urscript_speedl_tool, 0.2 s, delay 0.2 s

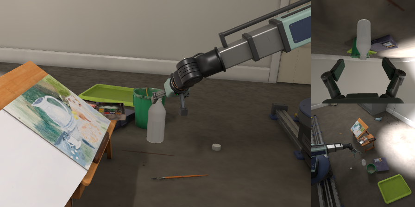R 69 418 1394, -24 64 73, -93 5 -36, 96. Base. Camera 614, 2 30 95, 100 -7 0

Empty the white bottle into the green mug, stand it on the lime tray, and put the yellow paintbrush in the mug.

speedl(in_tool([0.004, -0.001, 0.006, 0.00, 0.00, 0.00]), a=5)
rq_move(0)
set_base([0.000, 0.000, 0.00])
